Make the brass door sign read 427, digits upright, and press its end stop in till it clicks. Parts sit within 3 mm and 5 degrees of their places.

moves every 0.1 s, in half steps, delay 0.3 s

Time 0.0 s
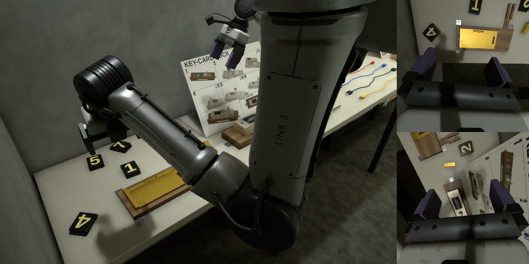C533 R517578474457588481455497589094e606561446 L450585374482590539587496549094e522578319

hold
B500500497
B500500489
B500500477
B500500465
B500500455
B500500446
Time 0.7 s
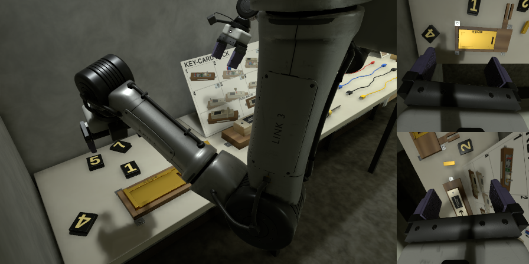C533 R520578475457588482457497590094e607561445 L450585377482590540588496547094e522578320

B500500438
B500500431
B500500426
B500500423
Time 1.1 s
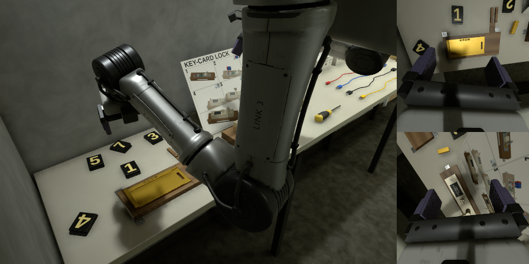C533 R539578482455588489471497596094e619561440 L455585395488590542594496534094e518578327

B500500422
B500500423
B500500425
B500500428
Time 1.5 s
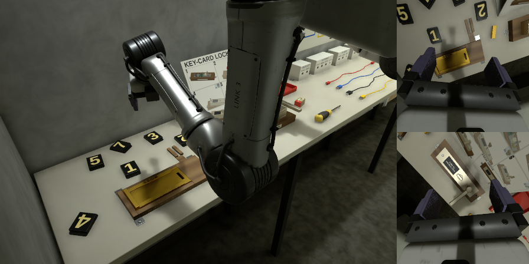C533 R569578487453588499493497600094e638561429 L469585421498590543599496512094e515578341

B500500434
B500500441
B500500450
B500500459
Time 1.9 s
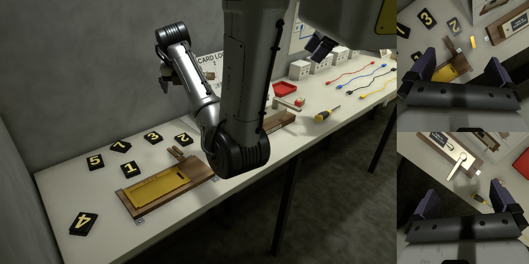C533 R600578485454588510516497599094e655561413 L488585444508590543599496490094e515578355

B500500470
B500500481
hold
hold
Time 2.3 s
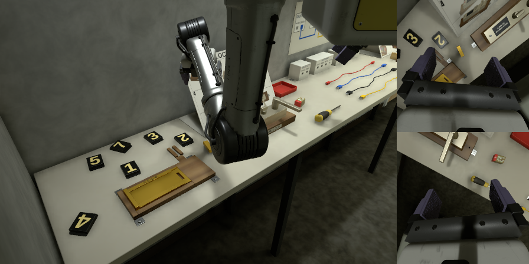C533 R620578480456588516530497595094e664561400 L502585455514590541597496476094e516578365

hold
hold
hold
hold
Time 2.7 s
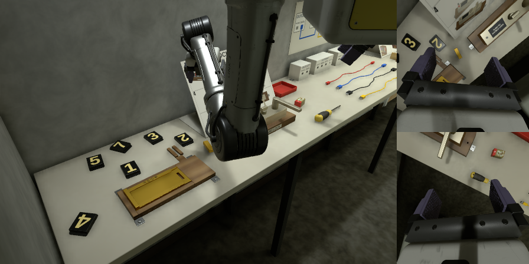C533 R622578479456588517532497595094e665561397 L504585457515590541596496474094e517578366

L501502501501502499500
L503504506506504497500
L506508508511508494500
L509510511515510489500
L509510514519512488500e495500482
L508510515523512486500e492498479
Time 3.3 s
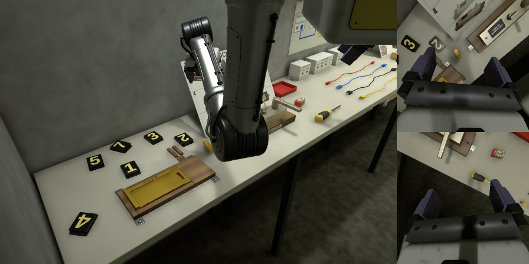C533 R622578479456588517532497595094e665561397 L505586457516589542596496472094e517578366

L505510515529510483500e496498475
L502508515533508482500e499498472
L495504514537504480500e496498469
L484500512539496479500e496496466
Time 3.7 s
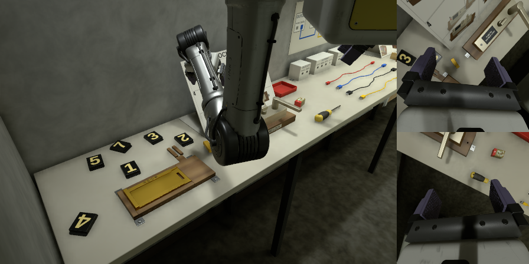C533 R622578479456588517532497595094e665561397 L507588460528581552593492463094e516578363

L471498508542488478500e497494465
L455496505543480480500e497494462
L436498498542472481500e497494462
L416502488539462484500e498492460
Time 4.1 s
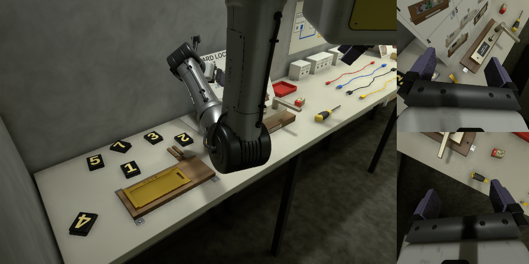C533 R622578479456588517532497595094e665561397 L505589463540559570590489458094e516578356

L396508475533452487500e498490458
L377518460528444487500e498488458
L365528444519438488500e497488459
L358540424511432491500e500488459
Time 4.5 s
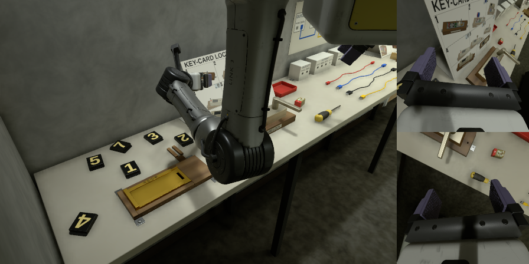C533 R622578479456588517532497595094e665561397 L492589463529529591596487473094e515576348

L356552403501428493500e500488459
L359564384493426490500e500486462
L370570370487428491500e498486463
L383574358480432490500
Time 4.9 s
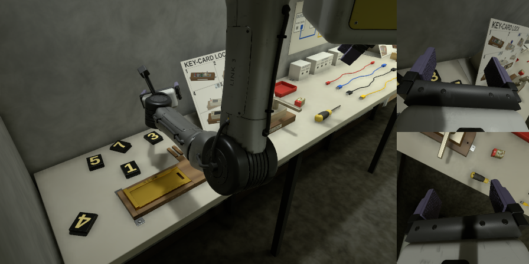C533 R622578479456588517532497595094e665561397 L463594451487513598597480516094e514574339

L402576350474436487500
L421572349472442486500e497486470
L441568354472448483500e500488476
L459562364472454483500e499488477
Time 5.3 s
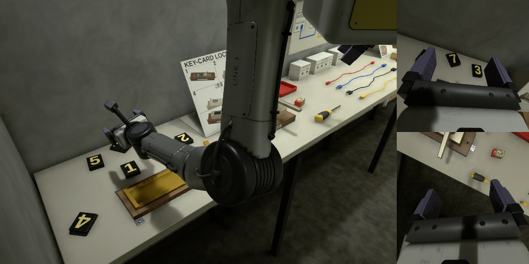C533 R622578479456588517532497595094e665561397 L434609423440524576573478564094e513571331

L472554377475460483500e498490479
L484544393478466483500e498490482
L492536411481474485500e499492486
L496526431485480489500e500494489
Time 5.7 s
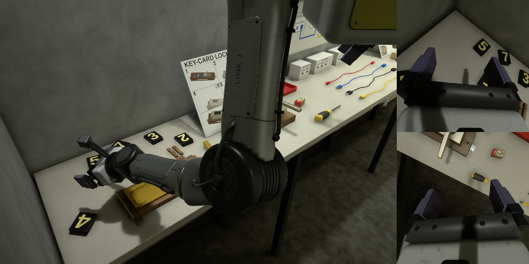C533 R622578479456588517532497595094e665561397 L421624392421545541540488591094e513568325

L499518453491486492500e500496492
L502508474494492495500e500496494
L501502490e501498499
hold
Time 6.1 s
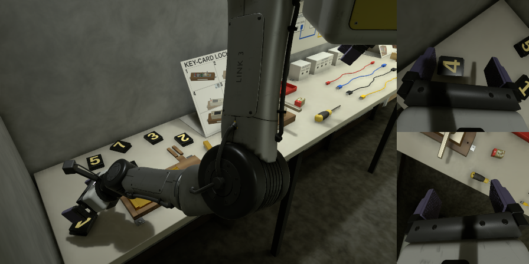C533 R622578479456588517532497595094e665561397 L418632371420558517520498598094e513566321

hold
hold
L493514505501500499480
L486528506
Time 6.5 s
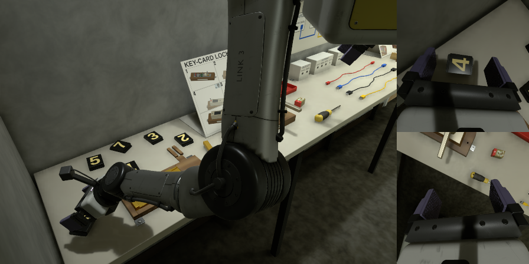C533 R622578479456588517532497595094e665561397 L418633368421560513516500599094e513565321

L485532505
L489532503
L494532500
L499526499
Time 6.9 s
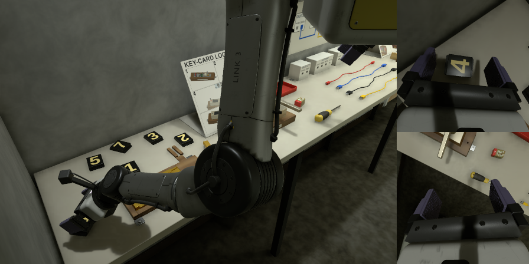C533 R622578479456588517532497595094e665561397 L416637369421560513516499599094e511567323

L500514500
hold
hold
L500500500500498500472
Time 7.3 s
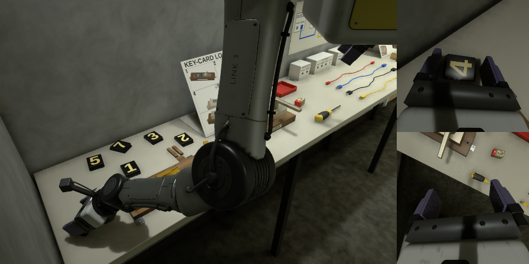C533 R622578479456588517532497595094e665561397 L415643369421560513516500599074e510569329

hold
L501502501500500500500
hold
hold
hold
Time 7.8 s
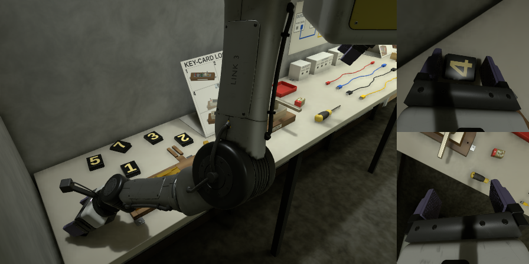C533 R622578479456588517532497595094e665561397 L415643369421560512515499599069e510570330

hold
hold
L500474500
L504450504500504500500
L521450516500520500500
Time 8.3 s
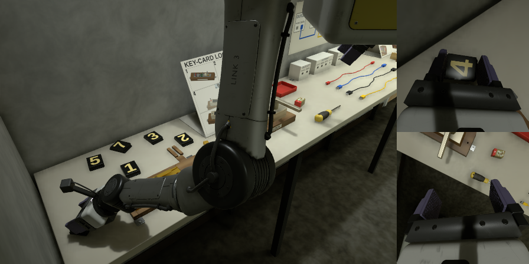C533 R622578479456588517532497595094e665561397 L415644369421560513516500599057e510570330

L537464531500538500500
L551482542500548500500e479460440
L559494546501554501500e467458448
L563498547501556501500e461460456
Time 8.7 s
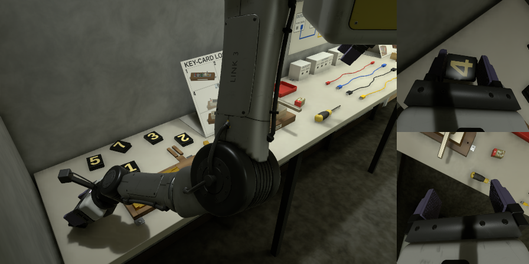C533 R622578479456588517532497595094e665561397 L417636370422560517522500598057e510566321

L563500547500556500500e465466468
L563500547501556499500e466474477
L563500547501556499500e465476485
L564500545500556500500
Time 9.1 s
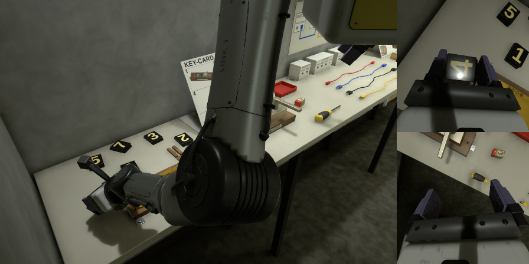C533 R622578479456588517532497595094e665561397 L429633380434560545556500583057e504557310

L564498545500558500500
L566498544500558500500
L564500543500556500500
L567500542500556500500e437484515
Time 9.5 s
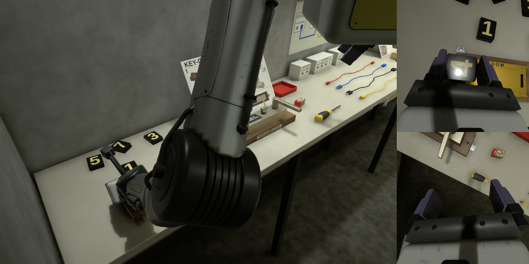C533 R622578479456588517532497595094e665561397 L443633389457560568584500553057e497552307

L567500542500556500500e430484523
L564498540500556500500e432486530
L565498538499556499500e432490538
L567500540499556499500e433492547
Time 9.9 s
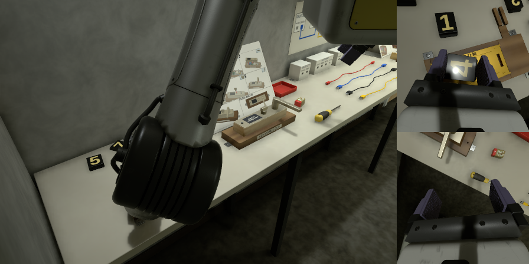C533 R622578479456588517532497595094e665561397 L458633399488560579599500514057e486549308

L564500540500556500500e432494557
L564498537501558499500
L562498536500558500500
L564498537500556500500
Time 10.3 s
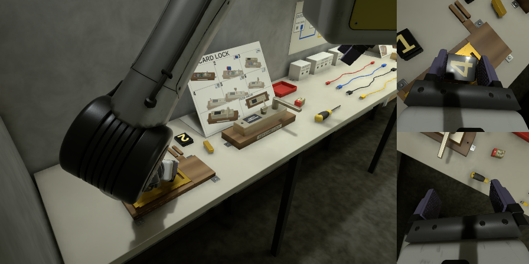C533 R622578479456588517532497595094e665561397 L472633407521560577596500474057e472546315

L561500534500554500500
L548508528500544500500
L532516518500532500500
L516522509500516500500
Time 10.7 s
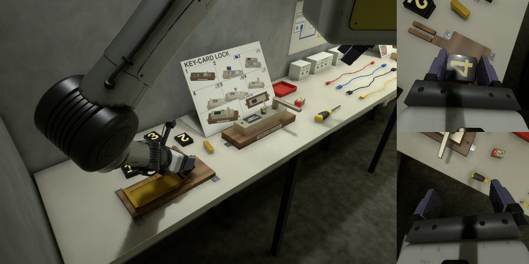C533 R622578479456588517532497595094e665561397 L486633415551560562577500436057e460546330

L506522503
L503514500
hold
hold
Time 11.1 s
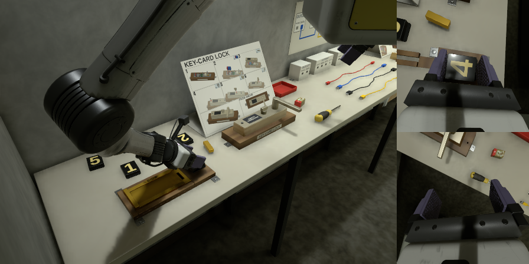C533 R622578479456588517532497595094e665561397 L494636419564560548560500420057e457549341

hold
L488508492499502501500
L477514484
L465510476
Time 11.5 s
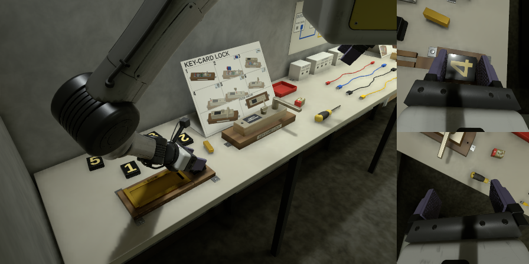C533 R622578479456588517532497595094e665561397 L494637419564560548560500420057e458550342

L462504470
L459502471
L458500472
L462500473
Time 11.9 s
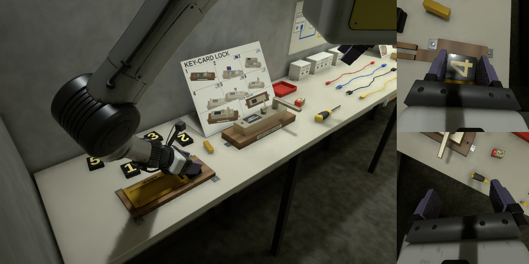C533 R622578479456588517532497595094e665561397 L490639416564560547559500419057e458550340

L468500479500500500515
L481500488
hold
hold
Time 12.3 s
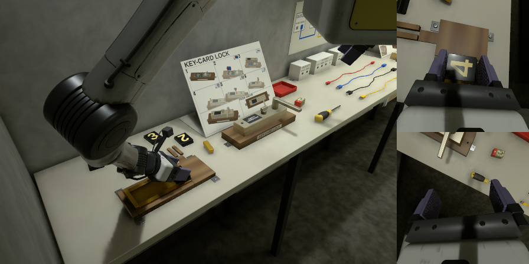C533 R622578479456588517532497595094e665561397 L482640410565560547559500419057e458548337

hold
hold
hold
hold
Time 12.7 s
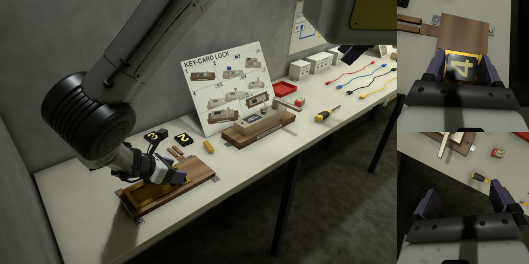C533 R622578479456588517532497595094e665561397 L479640408565560547559500419066e458548336

L502476504e481478497
L502454515e467464497
L501458550e470478524
L504476588501502499503e478502556
L506490609
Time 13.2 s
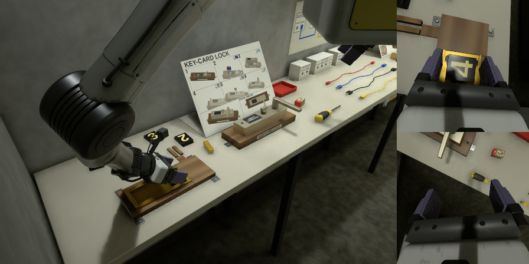C533 R622578479456588517532497595094e665561397 L479638408565560547559500419072e456546336

L503500612
L503504609500502500500
L505504610
L505504610501502499500
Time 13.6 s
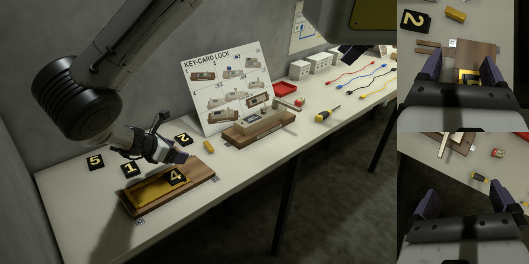C533 R622578479456588517532497595094e665561397 L480632425565560547558500419075e452545346

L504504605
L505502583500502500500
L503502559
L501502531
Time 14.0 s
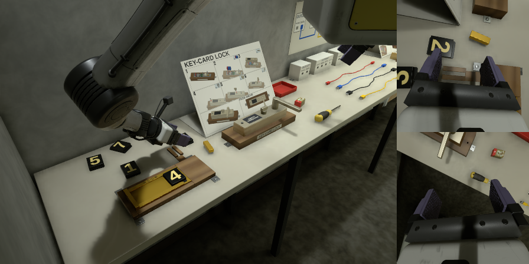C533 R622578479456588517532497595094e665561397 L481633449567559546557500418075e455552366

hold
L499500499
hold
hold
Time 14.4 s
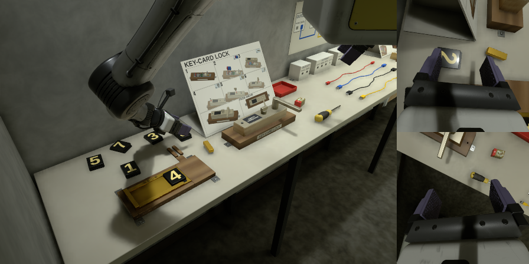C533 R622578479456588517532497595094e665561397 L482633463567559545556500417075e459555378

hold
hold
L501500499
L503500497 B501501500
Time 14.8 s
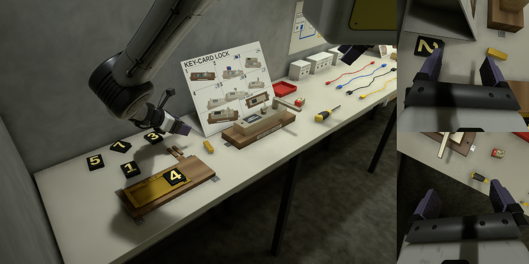C533 R622578479456588517532497595094e665561397 L482633462567559545556500417075e459555378

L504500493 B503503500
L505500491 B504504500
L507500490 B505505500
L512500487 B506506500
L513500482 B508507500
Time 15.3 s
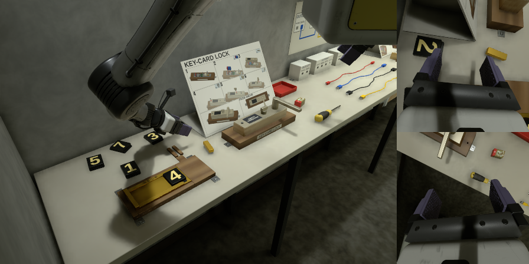C533 R622578480456588517532497595094e665561397 L482633462567559545556500417075e458555378

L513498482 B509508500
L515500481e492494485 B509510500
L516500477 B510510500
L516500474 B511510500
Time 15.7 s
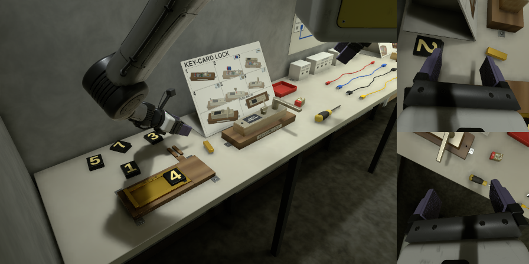C533 R620578483456588517532497595094e663561400 L482633462567559545556500417075e455555378

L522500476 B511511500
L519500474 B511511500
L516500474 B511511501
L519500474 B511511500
